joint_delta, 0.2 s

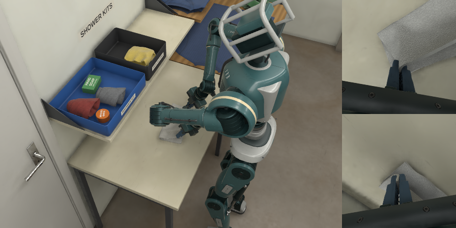R joints 74 33 -134 117 -163 64 -120, 357 -154 815, 46 1 -89, -77 51 -39, 4. L joints 69 1 -133 106 -147 88 -84, 323 47 813, 54 20 -82, -41 -78 -46, 3. Torso joints 500. Base. Camera -107 1062 2255, 28 -59 -76, -91 -41 -1

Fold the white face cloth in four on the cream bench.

R500500500500500500500520 L501504499504496497503520 B500500500
